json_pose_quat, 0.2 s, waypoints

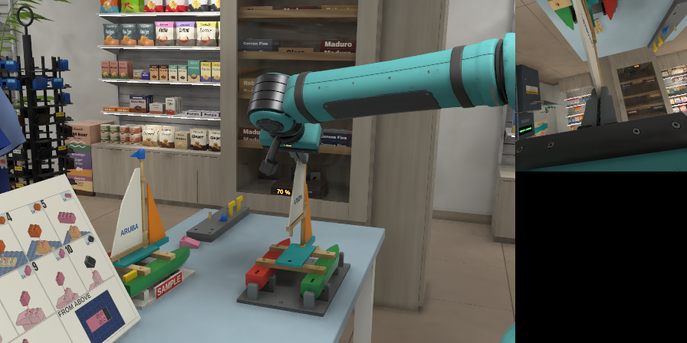R 392 -338 1036, -13 -81 -57, 99 -15 0, 2. Base. Camera 264 816 1258, 18 -96 -21, -98 -19 1
{"arm": {"position": [0.392, -0.338, 1.036], "rotation": [0.303, 0.673, 0.575, -0.352], "gripper": 0.002}, "base": [0.000, 0.000, 0.000]}

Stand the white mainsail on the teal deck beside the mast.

{"arm": {"position": [0.392, -0.338, 1.033], "rotation": [0.302, 0.674, 0.576, -0.351], "gripper": 0.000}}
